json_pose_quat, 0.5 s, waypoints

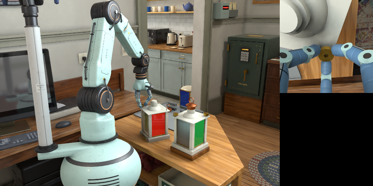R 275 -259 185, 0 0 -100, 9 100 0, 19, tips 0 -19 146, 16 8 146, -14 8 146. Base. Camera -1111 24 693, 94 -19 -30, -20 -98 -3
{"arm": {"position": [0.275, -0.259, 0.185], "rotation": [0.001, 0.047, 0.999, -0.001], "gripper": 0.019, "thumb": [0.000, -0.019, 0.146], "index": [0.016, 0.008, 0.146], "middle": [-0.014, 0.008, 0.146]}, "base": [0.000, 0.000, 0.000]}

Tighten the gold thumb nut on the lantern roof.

{"arm": {"rotation": [0.001, 0.540, 0.842, -0.002], "gripper": 0.004, "thumb": [0.000, -0.012, 0.143], "index": [0.007, 0.004, 0.141], "middle": [-0.006, 0.003, 0.141]}}
